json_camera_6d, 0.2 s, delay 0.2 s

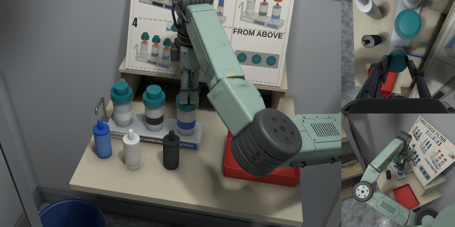R 44 -59 1025, -1 76 65, -5 -65 76, 47. Base. Camera 791, 1 -76 -65
{"arm": {"position": [0.044, -0.059, 1.025], "rotation": [-0.998, 0.024, -0.051, -0.055, -0.648, 0.760], "gripper": 0.047}, "base": [0.000, 0.000, 0.000]}

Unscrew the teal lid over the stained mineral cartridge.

{"arm": {"position": [0.044, -0.057, 1.027], "rotation": [-0.823, -0.378, 0.425, 0.568, -0.528, 0.631], "gripper": 0.007}, "base": [0.000, 0.000, 0.000]}
